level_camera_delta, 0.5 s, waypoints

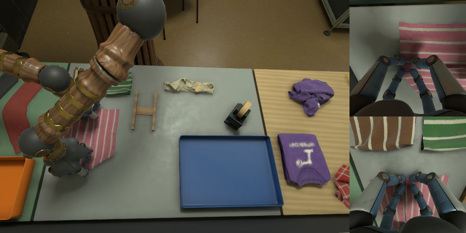R -322 781 330, 1 100 6, 71 4 -70, 25, tips 0 -22 179, 22 0 179, 0 22 179, -22 0 179. L -324 781 101, 0 100 -7, -71 5 70, 26, tips 0 23 179, 23 0 179, 0 -23 179, -22 0 179. Base. Camera 800, 6 93 37, 100 -7 0

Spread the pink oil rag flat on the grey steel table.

R499501497499500500482t500510500i491500500m500490500r509500500 L501502505501500500483t500492500i491500500m500510499r508500500
